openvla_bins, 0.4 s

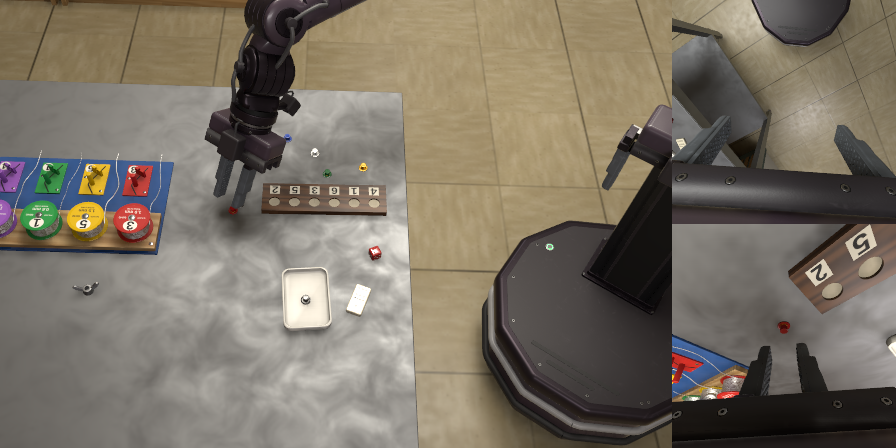R -165 -46 1128, -31 82 48, 81 49 -31, 26. L 389 -26 880, -3 56 83, 81 50 -31, 110. Camera 958, 3 -56 -83

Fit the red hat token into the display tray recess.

128 129 128 128 128 128 60 128 128 128 128 128 128 255
